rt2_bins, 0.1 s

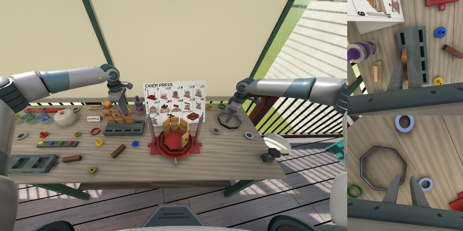R 650 -383 81, 0 0 -100, -75 66 0, 28. L 675 297 146, 0 1 -100, -100 1 0, 11. Base. Head -1 46. Camera 137 -2 665, 69 -1 -72, -2 -100 0

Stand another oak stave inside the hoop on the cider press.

0 128 128 128 128 128 128 200 128 129 133 128 128 128 255 128 128 128 128 128
